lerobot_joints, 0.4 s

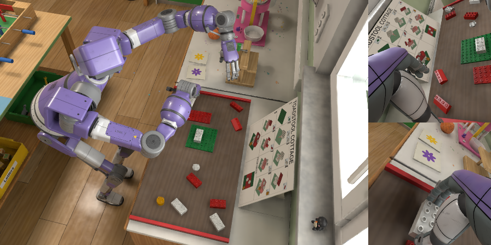R joints 106 3 -78 88 72 -63 -1, 457 200 50, 0 -1 -100, 13 99 -1, 57, tips 15 12 125, 23 84 126, 6 84 125, -10 40 61. L joints 126 54 -70 72 108 -83 -39, 599 278 220, 0 0 -100, -50 86 0, 96, tips 15 12 123, 21 -106 124, 4 -106 125, -13 -107 122. Torso joints 293. Base. Camera 664 -801 1290, -13 56 -81, 97 24 0
{"right_j1.pos": 106.3, "right_j2.pos": 3.4, "right_j3.pos": -78.0, "right_j4.pos": 88.3, "right_j5.pos": 71.6, "right_j6.pos": -63.2, "right_j7.pos": -1.0, "right_grip.pos": 60, "right_thumb_x.pos": 15.3, "right_thumb_y.pos": 12.0, "right_thumb_z.pos": 124.6, "right_index_x.pos": 23.3, "right_index_y.pos": 84.2, "right_index_z.pos": 125.6, "right_middle_x.pos": 5.6, "right_middle_y.pos": 84.4, "right_middle_z.pos": 125.1, "right_ring_x.pos": -10.2, "right_ring_y.pos": 40.1, "right_ring_z.pos": 61.0, "left_j1.pos": 126.4, "left_j2.pos": 54.0, "left_j3.pos": -69.5, "left_j4.pos": 72.5, "left_j5.pos": 108.1, "left_j6.pos": -82.6, "left_j7.pos": -39.3, "left_grip.pos": 100, "left_thumb_x.pos": 15.1, "left_thumb_y.pos": 12.0, "left_thumb_z.pos": 123.1, "left_index_x.pos": 21.1, "left_index_y.pos": -105.7, "left_index_z.pos": 124.2, "left_middle_x.pos": 4.0, "left_middle_y.pos": -106.3, "left_middle_z.pos": 125.3, "left_ring_x.pos": -12.5, "left_ring_y.pos": -106.9, "left_ring_z.pos": 121.6, "t1.pos": 292.9, "forward.pos": 0.0, "left.pos": 0.0, "turn_left.pos": 0.0}

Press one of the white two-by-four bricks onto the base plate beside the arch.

{"right_j1.pos": 108.9, "right_j2.pos": 12.9, "right_j3.pos": -73.3, "right_j4.pos": 86.0, "right_j5.pos": 83.5, "right_j6.pos": -66.1, "right_j7.pos": -17.2, "right_grip.pos": 44, "right_thumb_x.pos": 18.3, "right_thumb_y.pos": 52.9, "right_thumb_z.pos": 113.4, "right_index_x.pos": 21.8, "right_index_y.pos": 61.4, "right_index_z.pos": 122.4, "right_middle_x.pos": 5.5, "right_middle_y.pos": 63.6, "right_middle_z.pos": 120.1, "right_ring_x.pos": -10.2, "right_ring_y.pos": 41.4, "right_ring_z.pos": 56.9, "left_j1.pos": 126.6, "left_j2.pos": 54.0, "left_j3.pos": -69.4, "left_j4.pos": 72.5, "left_j5.pos": 108.1, "left_j6.pos": -82.8, "left_j7.pos": -39.2, "left_grip.pos": 100, "left_thumb_x.pos": 15.1, "left_thumb_y.pos": 12.0, "left_thumb_z.pos": 123.1, "left_index_x.pos": 21.1, "left_index_y.pos": -105.7, "left_index_z.pos": 124.2, "left_middle_x.pos": 4.0, "left_middle_y.pos": -106.3, "left_middle_z.pos": 125.3, "left_ring_x.pos": -12.5, "left_ring_y.pos": -106.9, "left_ring_z.pos": 121.6, "t1.pos": 291.0, "forward.pos": 0.0, "left.pos": 0.1, "turn_left.pos": 0.0}
